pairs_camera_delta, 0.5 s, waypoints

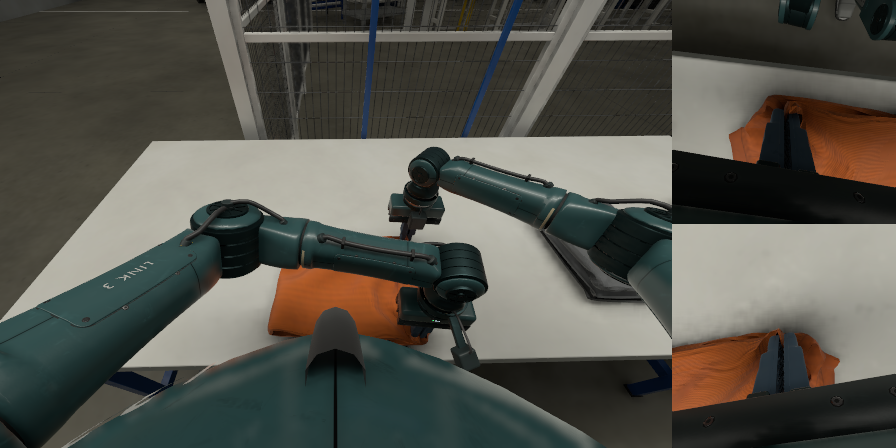R 174 30 648, -1 66 75, 100 6 -3, 3. L 157 201 493, 0 67 74, -100 -7 6, 3. Base. Head 0 48. Camera 1337, 0 -67 -74

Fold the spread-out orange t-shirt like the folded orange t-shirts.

R: position x=+1 y=+1 z=+1 rotation rx=+0.0 ry=+0.4 rz=-0.3 grip=+15 | L: position x=+0 y=+0 z=+0 grip=+15 | base forward=+0 left=+0 turn_left=+0.0 | head pan=-0.1 tilt=+0.0
